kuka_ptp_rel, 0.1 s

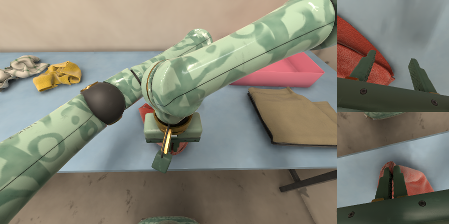R joints 122 12 -105 124 126 -85 131, 331 -11 138, 1 -1 -100, -1 100 -1, 5. L joints 83 -14 -63 49 100 -126 -80, 558 -79 83, -1 1 -100, 1 -100 -1, 62. Torso joints 256. Base. Head 0 52. Camera 176 0 484, 62 0 -79, 0 -100 0

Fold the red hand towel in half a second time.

R: GRIP(2.1)
L: PTP_REL {A1 -0.11, A2 -0.24, A3 -0.05, A4 -0.26, A5 -0.31, A6 0.29, A7 -0.17}
